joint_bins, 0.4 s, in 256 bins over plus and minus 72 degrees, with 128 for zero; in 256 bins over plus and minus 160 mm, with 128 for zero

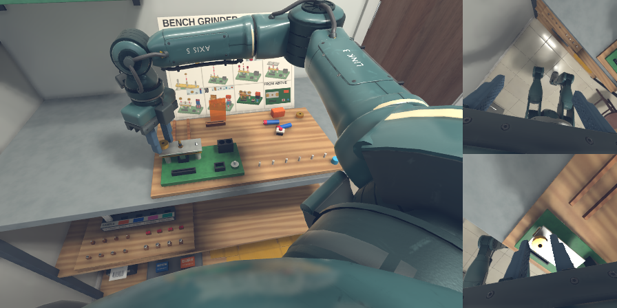R joints 99 39 -100 96 -83 85 -147, 483 -167 96, 0 0 -100, 41 -91 0, 33. L joints 147 40 -114 101 134 -98 55, 376 179 340, 0 0 -100, 0 -100 0, 110. Torso joints 332. Base. Head -40 46. Camera 91 -52 441, 53 -45 -72, -65 -76 0

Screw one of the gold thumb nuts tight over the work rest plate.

128 128 128 128 128 128 128 5 128 128 128 128 128 128 128 255 128 128 128 128 128 128
